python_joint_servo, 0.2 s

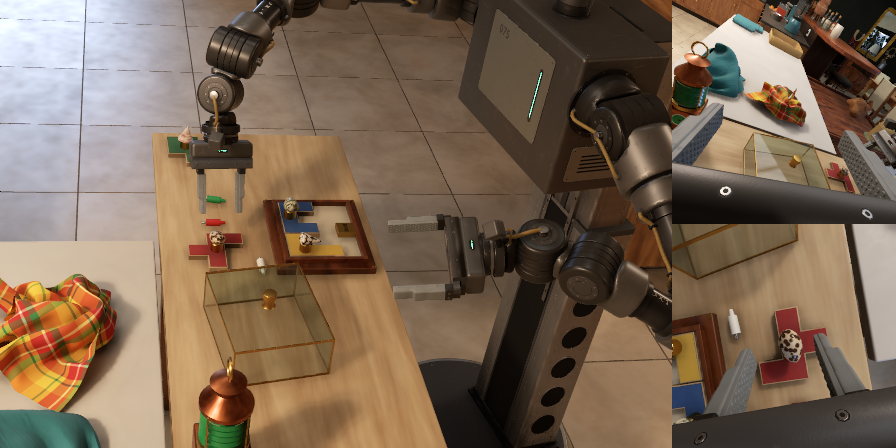R joints 92 16 -108 69 -52 19 -113, 643 -79 109, 5 41 -91, 99 -14 0, 56. L joints -8 61 15 140 -30 -29 -84, 502 354 299, 93 -33 -18, -28 -92 27, 110. Torso joints 764. Base. Camera 1106 1371 1175, -36 -74 -58, -93 35 13
right.servo_j([1.599, 0.281, -1.888, 1.199, -0.903, 0.327, -1.977])
right.gripper.move(0.056)
left.servo_j([-0.140, 1.071, 0.261, 2.437, -0.523, -0.503, -1.472])
left.gripper.move(0.110)
torso.move(0.764)
base.move(0.000, 0.000, 0.000)

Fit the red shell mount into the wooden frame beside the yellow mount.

right.servo_j([1.588, 0.283, -1.879, 1.201, -0.898, 0.299, -1.942])
